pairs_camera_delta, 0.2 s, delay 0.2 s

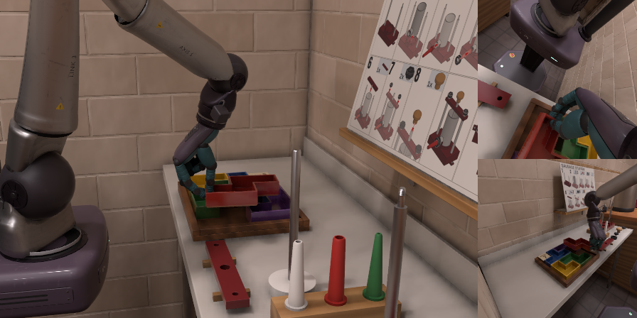R -68 61 1053, 29 87 39, -95 29 8, 0, tips 15 39 124, 25 52 124, 8 54 125, -10 35 63, -22 42 51. Base. Camera 457, 0 -96 -29

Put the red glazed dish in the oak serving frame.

position x=-15 y=+9 z=-7 rotation rx=+0.2 ry=-5.9 rz=-0.9 thumb thumb_x=+4 thumb_y=+32 thumb_z=-17 index index_x=-5 index_y=-13 index_z=-6 middle middle_x=-3 middle_y=-15 middle_z=-9 ring ring_x=+0 ring_y=+0 ring_z=+0 little little_x=+0 little_y=+0 little_z=+0 | base forward=+0 left=+0 turn_left=+0.0
